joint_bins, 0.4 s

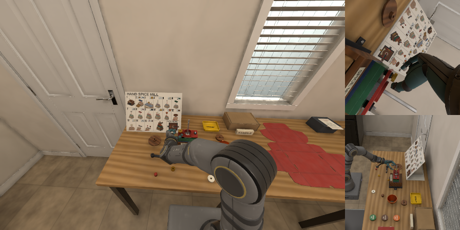R joints -18 13 22 129 -122 52 66, 497 164 150, 71 -62 -34, 66 75 0, 29, tips 13 10 104, 13 68 105, 5 37 62. Torso joints 539. Base. Camera 25 165 662, 78 5 -63, 6 -100 0

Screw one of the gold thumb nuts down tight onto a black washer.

133 133 124 126 118 125 133 60 128 132 128 128 124 128 128 128 128 128 128 128 128
